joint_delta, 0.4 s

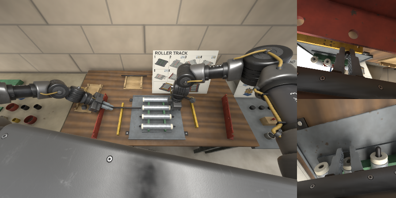R joints 88 9 -116 99 -64 -6 79, 465 -85 49, 0 0 -100, -99 -17 0, 16. L joints 63 73 -101 110 -27 15 40, 394 313 53, 12 -69 -71, 99 17 1, 9. Torso joints 820. Base. Head 10 57. Camera 119 13 662, 53 10 -84, 18 -98 0

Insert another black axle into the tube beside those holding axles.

R499496501498499500502500 L519490471506521490515491 B500500500
